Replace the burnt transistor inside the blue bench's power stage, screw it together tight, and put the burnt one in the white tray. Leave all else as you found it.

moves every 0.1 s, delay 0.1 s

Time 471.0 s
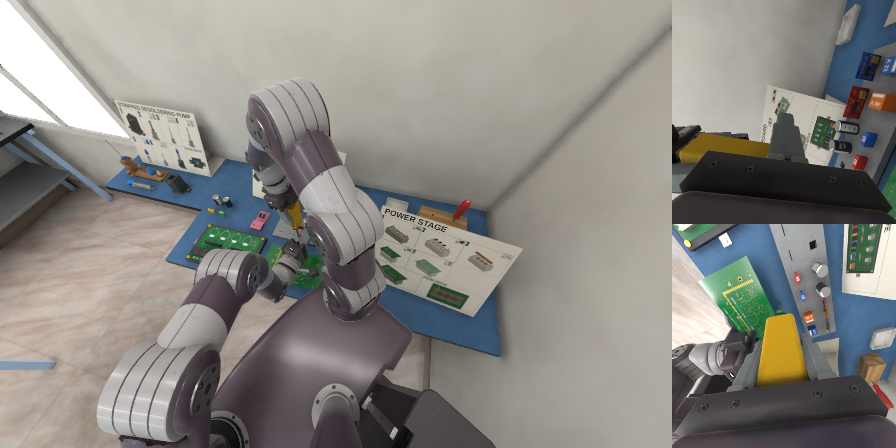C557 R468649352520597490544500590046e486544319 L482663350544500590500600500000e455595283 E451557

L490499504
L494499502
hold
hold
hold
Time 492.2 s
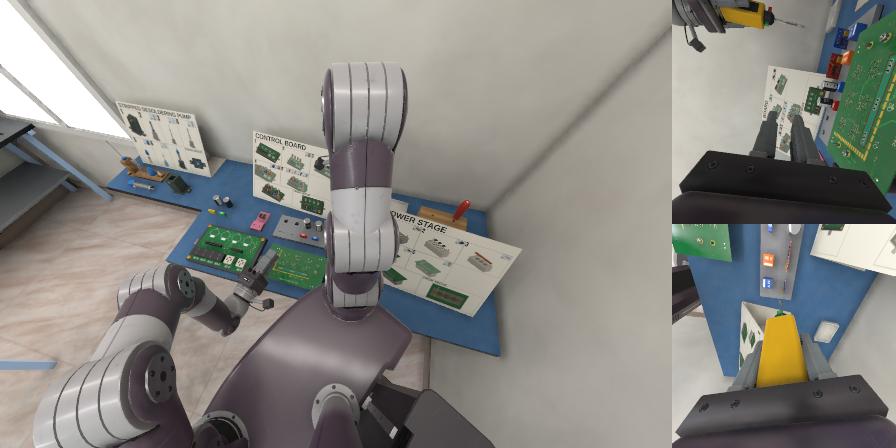C557 R521636366521598502490500600046e509536311 L451669326547500588500600500022e425599276 E451557

R548492520501481499500 L496534458500507500500
R549493517500481499500 L500539467500508500500
R550495515500481500500 L503543477500508500500
R550497513501481500500 L505539489500506500500
R551500512501481499500 L505532497499504500500
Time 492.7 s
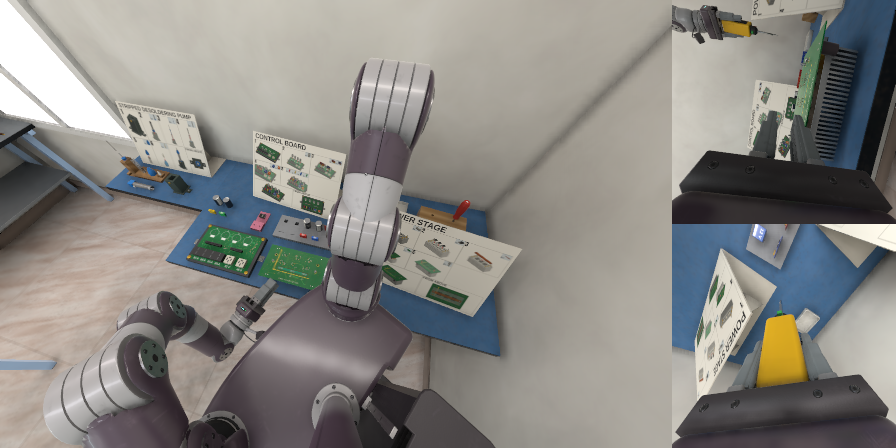C557 R546634377518598509457500591046e518538316 L451688310558499582501600501022e412619269 E451557

R551502511501481499500 L504518500
R551504509501481499500
R551506508501481499500 L500500499500500501500
R550508508501481499500
R550509508501481499500
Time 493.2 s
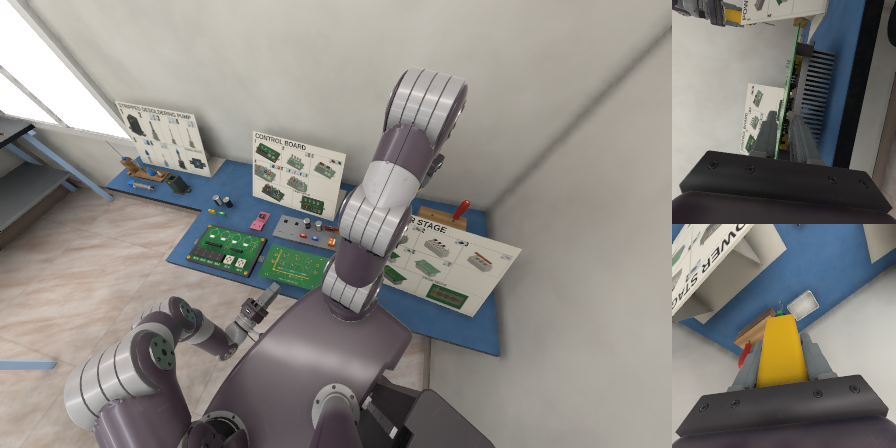C557 R572637383514598516429499571046e531543323 L451695310560500580500600500022e412627268 E451557

R550510508501481499500
R550512508500481500500
R548512507500481499500
R542514506501484499500
R533515505501487499500
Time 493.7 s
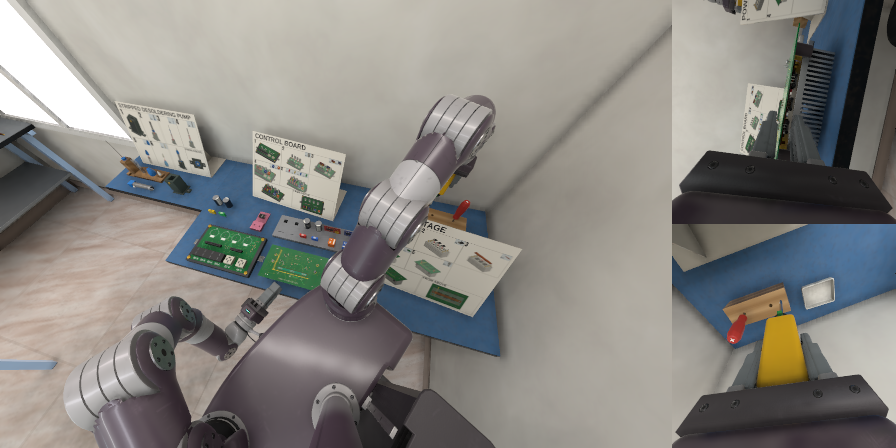C557 R597644387509598519410499543046e549555329 L451695309560500580500600500022e412627268 E451557

R521518502
R510519500501497499500
R503512499
hold
hold
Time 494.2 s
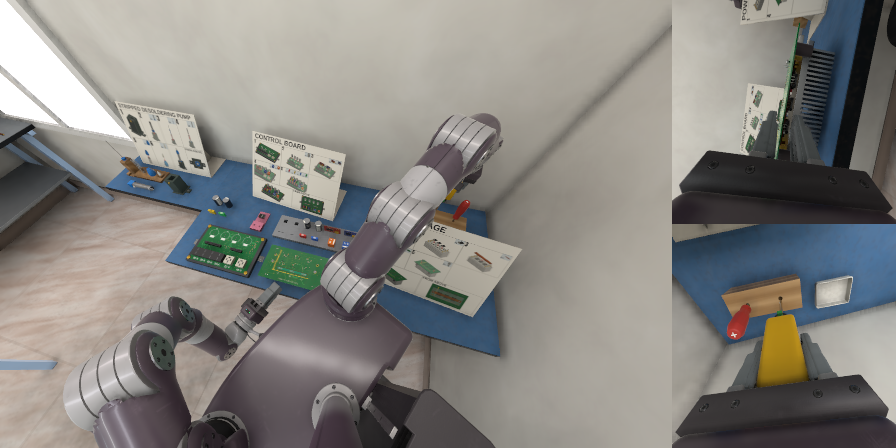C557 R604653389507598521406500535046e557565332 L451695309560500580500600500022e412627268 E451557

hold
R500498499
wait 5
R499497499 L499499499
hold
hold
R499498499
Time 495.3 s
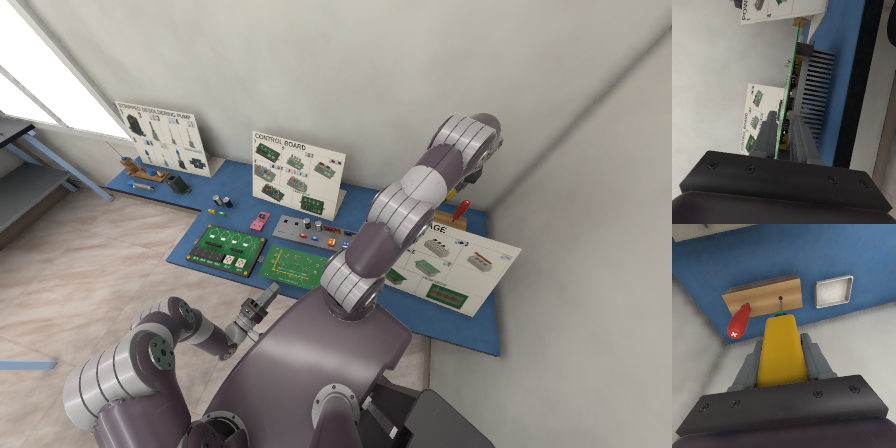C557 R604653389507598521406500535046e557565333 L451695309560500580500600500022e412627268 E451557

hold
R499499499 L500500500
R500505499 L504500507
R500512499 L508499514
R500515499 L511499516
R500515499 L511499514500499500478
R499519498 L507499508
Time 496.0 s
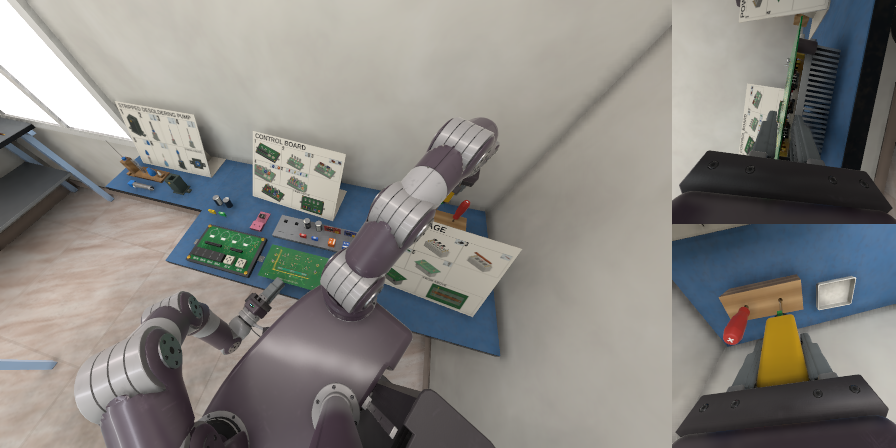C557 R604658389507598521406500535046e558568334 L454695314560500580500600500022e416627272 E451557

R499526498
R499529498
R499527499
R500516499
hold
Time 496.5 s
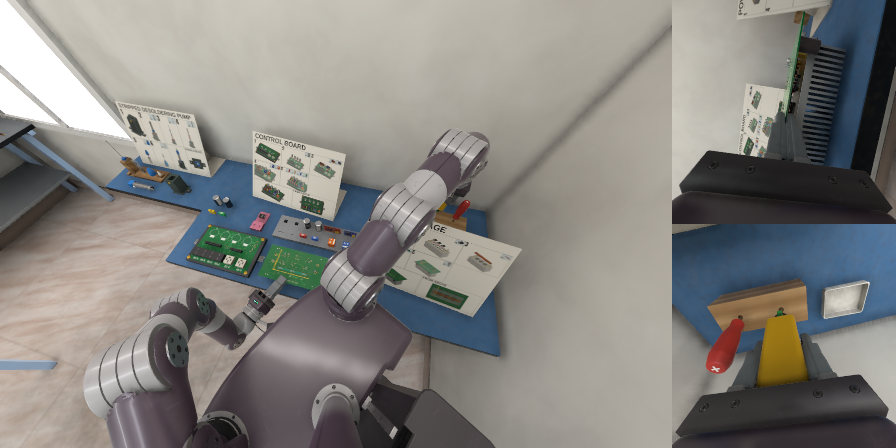C557 R604672389507598521406500535046e560575336 L456695317560500580500600500002e419627273 E451557

hold
hold
R499499499500500500516 L499497499501500500500
R499496499 L499495499
R499483498 L500495499
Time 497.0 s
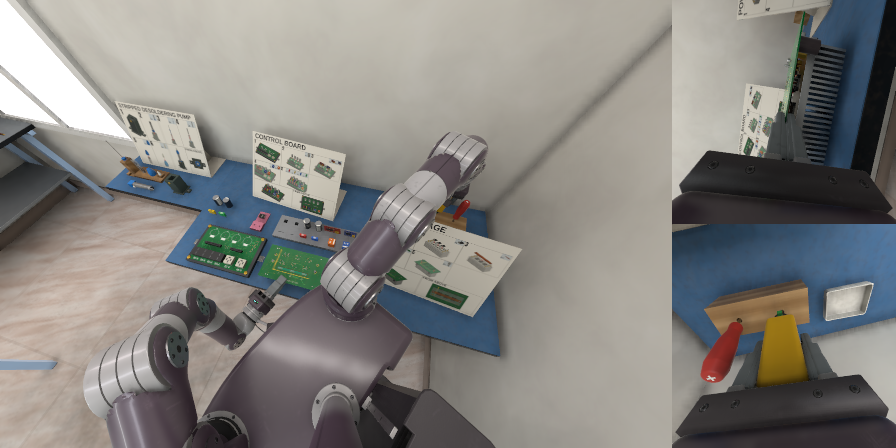C557 R605673389507598521406500535053e561576337 L456695317560500580500600500002e419626273 E451557

R500468498 L500496499
R500458499 L500496499
R499455499 L499495499
R494459497500500500500 L500491499
R488466494500500500465 L500485499
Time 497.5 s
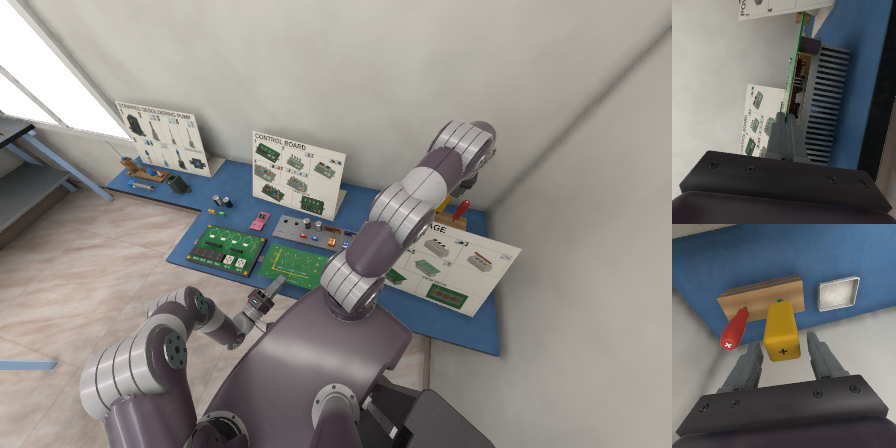C557 R604658389508597521406500535062e558568334 L456693317560500580500600500002e419625273 E451557

R476474490 L500476499
R465480486 L498469499
R456484482 L494467498501499499500
R451486480 L487468498501497499500
R449487480 L473472496501493499500
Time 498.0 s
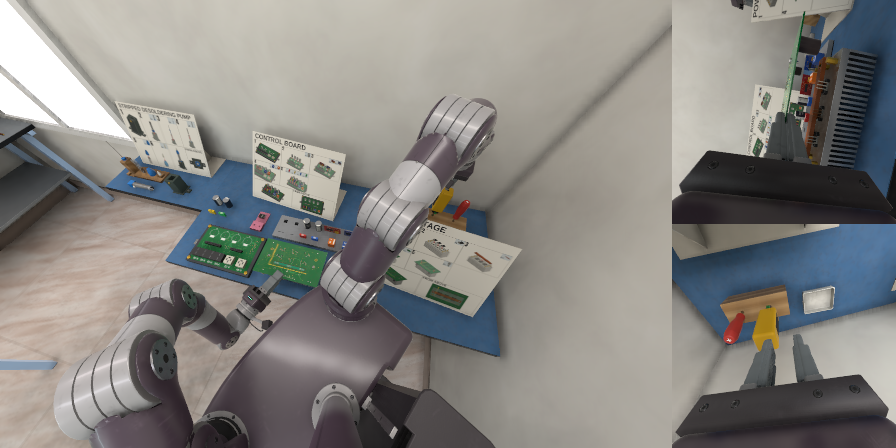C557 R591645384508597522406500535027e547553327 L455681316559501581500600500002e417612274 E451557

R449488480 L459478495501490499500
R449489479499502502500 L449487494501490500500
R448490479499505503500 L445495495501491500500
R448492479499510506500 L444504495501493500500
R448494480499515508500 L445511495501494500500
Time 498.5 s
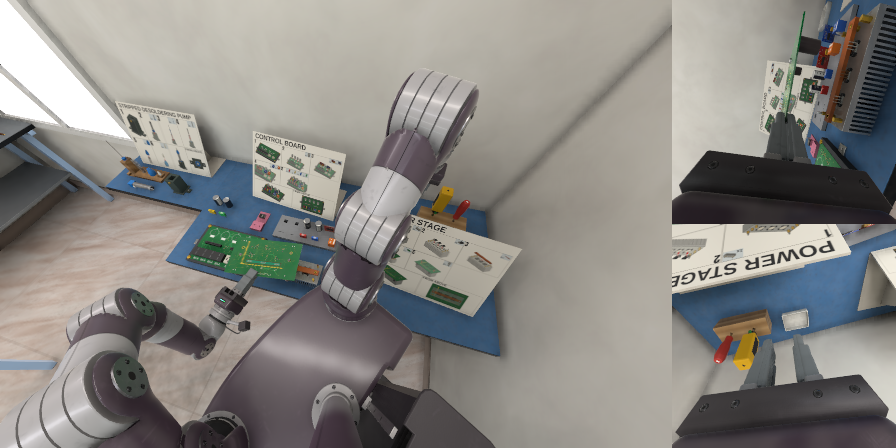C557 R565639374508597521408499538027e530540316 L434672314546500589500600500002e405604265 E451557

R448496480498517509500 L447518495500494500500
R448498480498517509500 L451522495500495500500
R449502479497517508500 L460523495500496500500
R449507479497518507500 L469520496
R450512480496518507500 L483512498
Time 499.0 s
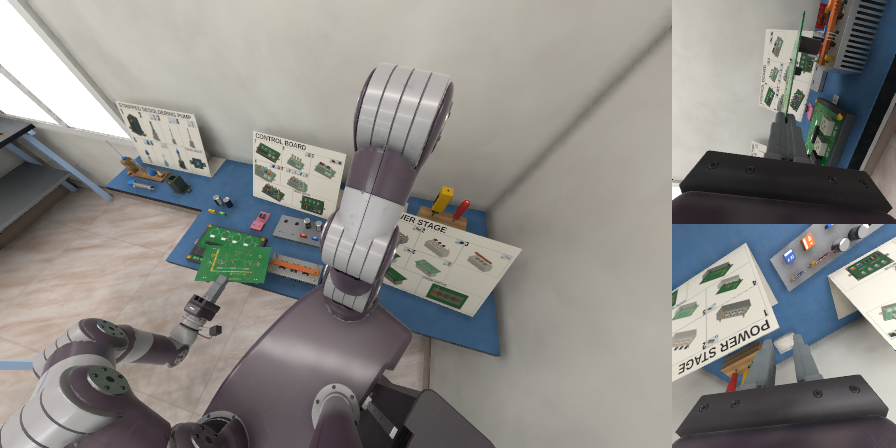C557 R539638364501598518423489563027e519535306 L409681312539500592500600500002e392613254 E451557

R451516481496518507500 L495504499500499500500
R452519480496518506500
R453522480496518505500
R454523480496518504500
R454524480495518504500
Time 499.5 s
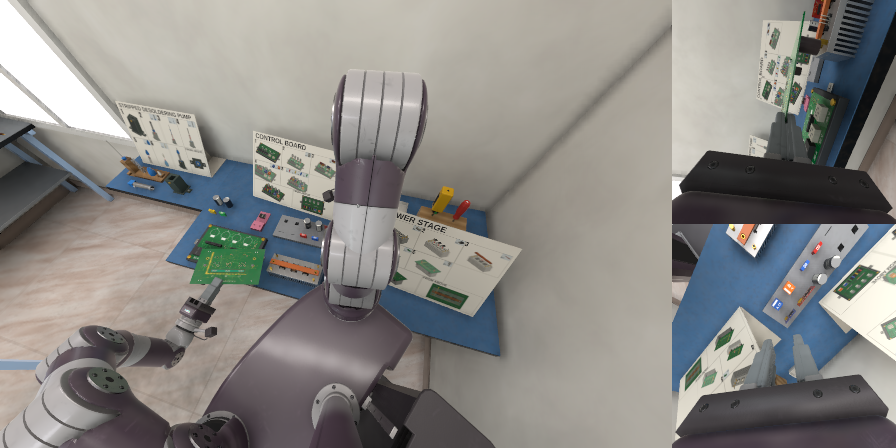C557 R513646354496599512448488585027e512535304 L405685312537500593500600500002e390616253 E451557

R455525480495519503500
R455526480496519502500
R456526480496518502500
R456527479496518501500
R457527480497519500500
